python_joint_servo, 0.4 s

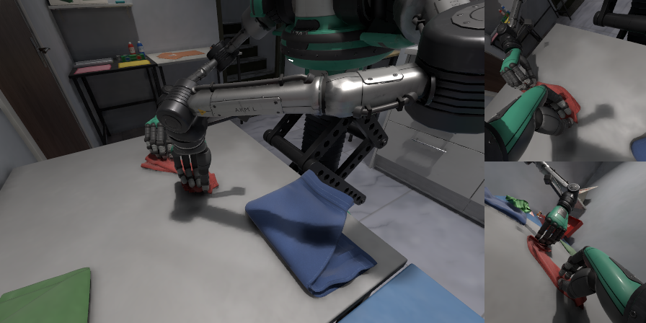R joints 41 47 -57 94 -55 30 102, 504 -45 165, 22 54 -81, 30 76 58, 4, tips 15 37 124, 21 57 125, 4 57 125, -13 57 122, -28 59 109. L joints 76 47 -85 96 98 -65 -58, 459 126 166, 4 17 -98, 17 97 17, 5, tips 15 -36 125, 21 -56 125, 4 -57 125, -13 -58 121, -28 -60 109. Torso joints 245. Base. Camera 540 515 487, -34 -75 -57, -89 45 -5
right.servo_j([0.708, 0.815, -0.989, 1.633, -0.958, 0.515, 1.772])
right.gripper.move(0.004)
right.move_thumb(0.015, 0.037, 0.124)
right.move_index(0.021, 0.057, 0.125)
right.move_middle(0.004, 0.057, 0.125)
right.move_ring(-0.013, 0.057, 0.122)
right.move_little(-0.028, 0.059, 0.109)
left.servo_j([1.334, 0.828, -1.483, 1.673, 1.705, -1.134, -1.013])
left.gripper.move(0.005)
left.move_thumb(0.015, -0.036, 0.125)
left.move_index(0.021, -0.056, 0.125)
left.move_middle(0.004, -0.057, 0.125)
left.move_ring(-0.013, -0.058, 0.121)
left.move_little(-0.028, -0.060, 0.109)
torso.move(0.245)
base.move(0.000, 0.000, 0.000)

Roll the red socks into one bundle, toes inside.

right.servo_j([0.707, 0.814, -0.992, 1.627, -0.962, 0.514, 1.770])
right.gripper.move(0.000)
right.move_thumb(0.016, 0.044, 0.122)
right.move_index(0.020, 0.051, 0.123)
right.move_middle(0.004, 0.054, 0.124)
right.move_ring(-0.013, 0.051, 0.122)
right.move_little(-0.028, 0.053, 0.109)
left.servo_j([1.329, 0.838, -1.482, 1.665, 1.710, -1.138, -1.032])
left.gripper.move(0.008)
left.move_thumb(0.015, -0.036, 0.124)
left.move_index(0.021, -0.059, 0.126)
left.move_middle(0.004, -0.059, 0.126)
left.move_ring(-0.013, -0.058, 0.122)
